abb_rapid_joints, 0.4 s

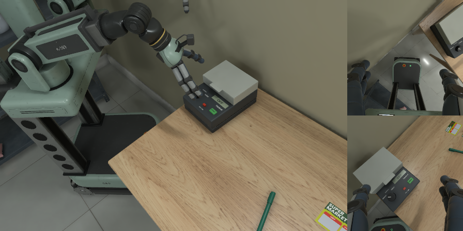R joints 13 107 22 5 -74 81, 597 -270 218, 55 -3 -83, -7 -100 0, 126, tips 0 -75 146, 12 74 147, -12 74 147. L joints -13 116 155 0 -115 103, 556 53 297, 1 0 -100, 0 -100 0, 126, tips 0 75 145, 12 -74 147, -12 -74 147. Torso joints 582. Camera 677 -891 801, -18 62 -76, 98 9 -16
T_ROB_R: MoveAbsJ [12.5,107.2,21.8,5.1,-74.1,81.5], vmax, fine, tool0;
T_ROB_R: g_MoveTo 126.1;
T_ROB_R: Set_thumb [0.0,-75.3,145.6];
T_ROB_R: Set_index [11.5,73.8,146.8];
T_ROB_R: Set_middle [-11.5,73.9,147.0];
T_ROB_L: MoveAbsJ [-13.0,115.7,154.7,0.0,-115.3,103.0], vmax, fine, tool0;
T_ROB_L: g_MoveTo 126.1;
T_ROB_L: Set_thumb [0.0,75.2,145.4];
T_ROB_L: Set_index [11.5,-73.9,146.6];
T_ROB_L: Set_middle [-11.5,-74.1,146.5];
Set_torso [581.8];

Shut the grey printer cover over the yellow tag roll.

Stop;
